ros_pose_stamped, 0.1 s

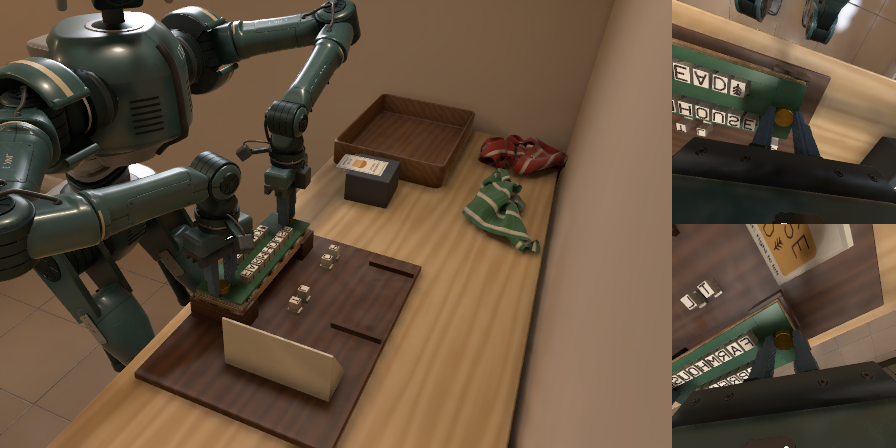R 353 -192 93, 0 0 -100, -28 -96 0, 25. L 355 48 94, 0 0 -100, -6 100 0, 24. Base. Camera 781 -811 715, -29 78 -55, 92 38 6
right_pose: {position: {x: 0.3533, y: -0.1919, z: 0.0929}, orientation: {x: -0.990, y: 0.144, z: 0.003, w: 0.000}}
right_gripper: {position: 0.0248}
left_pose: {position: {x: 0.3554, y: 0.0478, z: 0.0944}, orientation: {x: -0.032, y: 0.999, z: -0.001, w: 0.002}}
left_gripper: {position: 0.0243}
base: {forward: 0.0000, left: 0.0000, turn_left: 0.000}

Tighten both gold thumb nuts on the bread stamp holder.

right_pose: {position: {x: 0.3553, y: -0.1926, z: 0.0930}, orientation: {x: -0.926, y: 0.379, z: -0.002, w: 0.003}}
right_gripper: {position: 0.0000}
left_pose: {position: {x: 0.3545, y: 0.0477, z: 0.0944}, orientation: {x: 0.211, y: 0.978, z: -0.001, w: 0.002}}
left_gripper: {position: 0.0004}
